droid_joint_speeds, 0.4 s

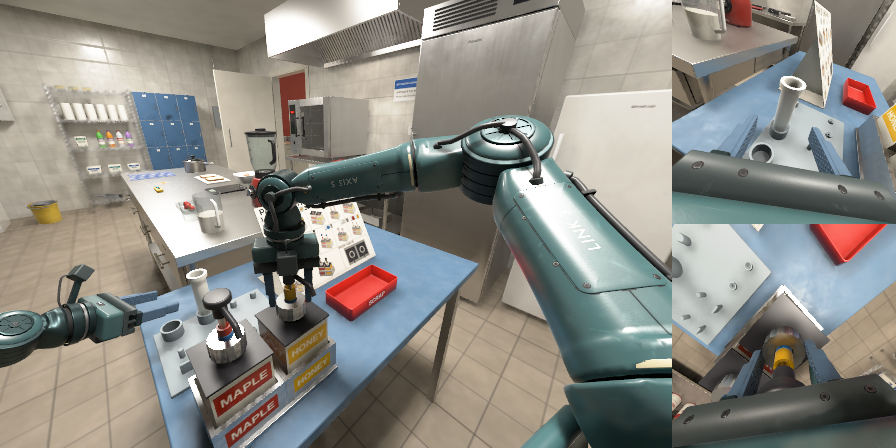R joints 124 27 -122 90 -59 77 65, 493 -136 190, 0 0 -100, -25 -97 0, 57. L joints 72 36 -78 67 127 -30 -56, 682 109 129, 54 -75 -37, -81 -59 0, 72. Torso joints 330. Base. Camera 112 -42 496, 83 -42 -38, -45 -89 0

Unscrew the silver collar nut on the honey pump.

[-0.19, 0.09, 0.29, -0.01, -0.20, 0.18, -2.16, 0.53, 0.01, 0.01, -0.01, 0.02, -0.01, 0.03, 0.03, 0.35, -0.002, 0.000, 0.000, 0.000]
